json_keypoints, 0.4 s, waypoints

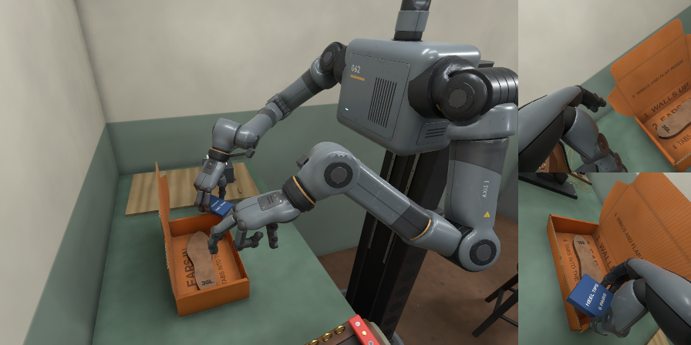R 518 -137 986, -7 -11 -99, 80 60 -12, 49, tips 17 14 124, 27 80 125, 6 80 125, -13 42 57. L 522 193 1112, 20 -12 -97, -97 9 -21, 96, tips 16 13 122, 29 -105 124, 6 -107 124, -13 -40 67. Base. Camera 642 586 1495, -31 -82 -48, -94 34 2
{"right": {"points": [526.4, -124.1, 1104.8, 490.9, -157.5, 989.8, 546.1, -116.1, 981.7], "thumb": [16.7, 13.9, 123.7], "index": [26.6, 79.9, 124.6], "middle": [5.6, 79.8, 124.6], "ring": [-13.5, 42.1, 56.9]}, "left": {"points": [498.1, 206.9, 1229.2, 465.4, 198.0, 1100.3, 578.3, 187.1, 1124.6], "thumb": [16.4, 12.6, 121.9], "index": [28.9, -104.7, 123.9], "middle": [5.6, -106.9, 124.4], "ring": [-13.1, -40.2, 66.9]}, "base": [0.0, 0.0, 0.000]}

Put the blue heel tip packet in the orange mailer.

{"right": {"points": [556.0, -55.8, 1101.1, 525.8, -65.1, 982.2, 579.2, -54.4, 980.3], "thumb": [18.0, 28.0, 122.4], "index": [25.7, 73.6, 124.5], "middle": [5.6, 71.4, 122.5], "ring": [-13.3, 41.4, 57.4]}, "left": {"points": [498.2, 206.9, 1229.0, 465.7, 197.9, 1100.1, 578.2, 187.1, 1124.4], "thumb": [16.6, 12.2, 122.6], "index": [28.8, -106.7, 123.6], "middle": [5.6, -107.5, 125.1], "ring": [-13.0, -39.8, 66.3]}, "base": [-0.2, 0.0, 0.000]}
